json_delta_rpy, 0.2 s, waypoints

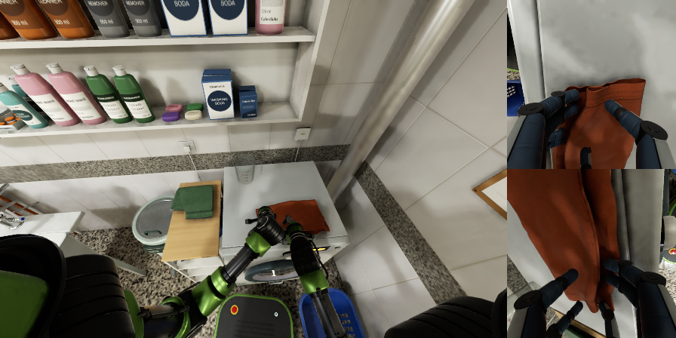R 435 -109 911, 47 18 -86, -88 1 -48, 37, tips 0 -28 145, 12 26 146, -12 26 146. L 447 -19 915, 18 -2 -98, 97 19 18, 37, tips 0 28 146, 12 -26 147, -12 -26 147. Base. Head 5 48. Camera 110 6 1674, 67 6 -74, 9 -100 0

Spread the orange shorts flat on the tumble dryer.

{"right": {"position": {"x": -1.2, "y": 0.4, "z": -6.6}, "thumb": {"thumb_x": 0.0, "thumb_y": 0.2, "thumb_z": -0.1}, "index": {"index_x": 0.0, "index_y": 0.6, "index_z": -0.2}, "middle": {"middle_x": 0.0, "middle_y": 0.9, "middle_z": 0.4}}, "left": {"position": {"x": -0.2, "y": 0.5, "z": -11.6}, "rotation": {"roll": 0.0, "pitch": -0.1, "yaw": -0.1}, "thumb": {"thumb_x": 0.0, "thumb_y": 0.8, "thumb_z": -0.7}, "index": {"index_x": 0.0, "index_y": -0.2, "index_z": 0.6}, "middle": {"middle_x": 0.0, "middle_y": 0.0, "middle_z": 0.1}}, "base": {"forward": 0.0, "left": -0.1, "turn_left": 0.0}}
